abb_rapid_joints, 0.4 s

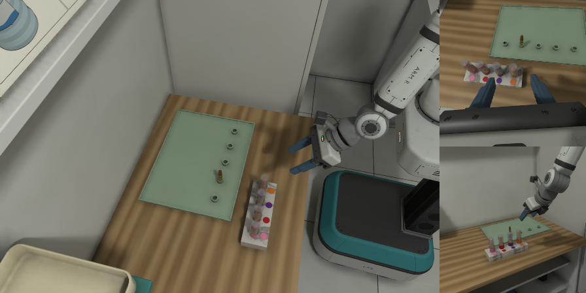R joints -48 26 130 -119 26 -31, 472 328 960, 66 16 -74, 23 -97 0, 60. Torso joints 536. Camera 513 875 1713, 18 -57 -80, -96 -28 -1
MoveAbsJ [-47.7,26.3,129.9,-119.3,25.7,-31.3], vmax, fine, tool0;
g_MoveTo 59.9;
Set_torso [535.6];

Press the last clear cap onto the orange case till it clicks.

MoveAbsJ [-48.0,25.6,130.4,-118.3,25.7,-32.1], vmax, fine, tool0;
